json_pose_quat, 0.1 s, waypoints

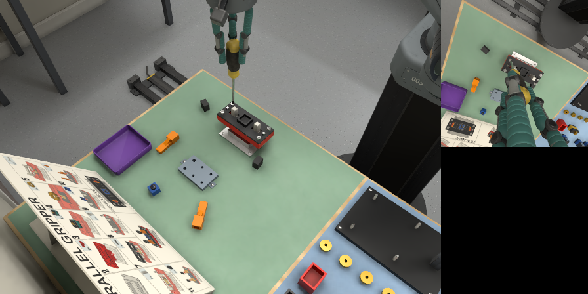R 363 -363 241, 0 0 -100, -94 34 0, 35. Base. Camera 840 80 809, -40 -41 -82, -69 73 -3
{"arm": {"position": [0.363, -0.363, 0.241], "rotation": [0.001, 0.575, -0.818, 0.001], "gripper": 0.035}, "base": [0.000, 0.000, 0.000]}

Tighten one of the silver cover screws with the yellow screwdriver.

{"arm": {"position": [0.365, -0.367, 0.235], "rotation": [-0.001, 0.232, -0.973, 0.000], "gripper": 0.023}, "base": [0.000, -0.001, 0.000]}
